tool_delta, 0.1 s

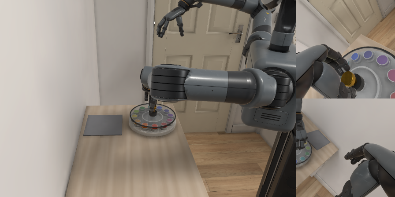R 130 298 1280, -1 100 0, -95 -1 -30, 96, tips 17 -13 122, 29 106 123, 6 107 125, -18 107 121. L 41 572 1008, -4 100 0, -8 -1 -100, 38, tips 17 -19 124, 26 -74 124, 6 -74 125, -13 -41 66. Base. Camera 666, 2 47 88, 100 -4 0

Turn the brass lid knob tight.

R500500500 L502500500500500466501t500500500i500500500m500499500r500500500 B500500500
